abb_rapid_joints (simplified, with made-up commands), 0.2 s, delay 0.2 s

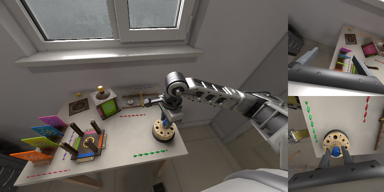R joints 53 49 -60 130 -107 105 -20, 326 -175 91, -1 0 -100, 100 4 -1, 34. L joints 68 107 -57 128 -96 60 -152, 392 420 255, 64 1 -77, 2 -100 0, 110. Torso joints 421. Base. Camera 120 -21 473, 71 -18 -68, -25 -97 0
T_ROB_R: MoveAbsJ [53.3,49.0,-60.0,129.8,-107.4,105.0,-19.8], v10, fine, tool0;
T_ROB_R: g_MoveTo 34.2;
T_ROB_L: MoveAbsJ [68.5,107.0,-57.4,127.8,-95.5,59.6,-151.9], v10, fine, tool0;
T_ROB_L: g_MoveTo 110.0;
Set_torso [421.3];
Set_base [0.0,0.0,0.0];

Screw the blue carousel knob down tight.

T_ROB_R: MoveAbsJ [57.0,50.2,-64.3,129.8,-106.3,102.5,-29.4], v100, fine, tool0;
T_ROB_L: MoveAbsJ [68.4,107.1,-57.5,127.8,-95.6,59.5,-151.9], v10, fine, tool0;
